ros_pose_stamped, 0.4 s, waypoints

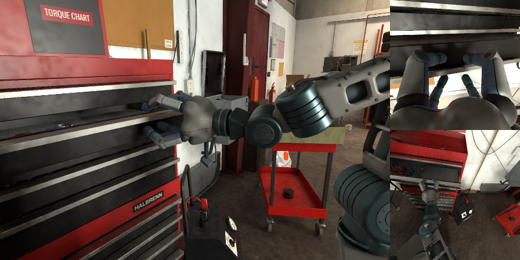R 435 291 199, 61 80 0, -56 42 71, 56, tips 0 -38 158, 38 0 157, 0 37 157, -38 0 158. Camera -123 309 307, 95 -20 -25, -21 -98 -2
pose: {position: {x: 0.4350, y: 0.2909, z: 0.1986}, orientation: {x: -0.046, y: 0.704, z: 0.534, w: 0.465}}
gripper: {position: 0.0565}
thumb: {thumb_x: 0.0000, thumb_y: -0.0381, thumb_z: 0.1577}
index: {index_x: 0.0379, index_y: 0.0000, index_z: 0.1572}
middle: {middle_x: 0.0000, middle_y: 0.0374, middle_z: 0.1569}
ring: {ring_x: -0.0377, ring_y: 0.0000, ring_z: 0.1576}

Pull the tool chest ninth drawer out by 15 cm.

pose: {position: {x: 0.3861, y: 0.2829, z: 0.1986}, orientation: {x: -0.080, y: 0.701, z: 0.556, w: 0.439}}
gripper: {position: 0.0557}
thumb: {thumb_x: 0.0000, thumb_y: -0.0379, thumb_z: 0.1572}
index: {index_x: 0.0376, index_y: 0.0000, index_z: 0.1571}
middle: {middle_x: 0.0000, middle_y: 0.0373, middle_z: 0.1570}
ring: {ring_x: -0.0375, ring_y: 0.0000, ring_z: 0.1577}
